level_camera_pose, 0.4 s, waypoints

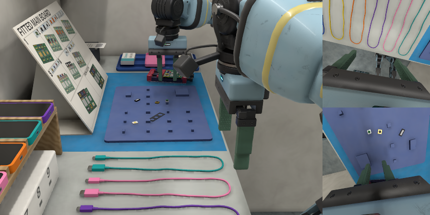R 20 365 1038, 1 100 1, -100 1 3, 33. L 114 285 501, 0 100 0, -4 0 100, 110. Base. Camera 426, 0 41 91, 100 0 0
R505591509501600501400501503033 L529571375500600500496500600110 B500500500

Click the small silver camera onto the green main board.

R504593486501600501400501493033 L528571375500600500496500600110
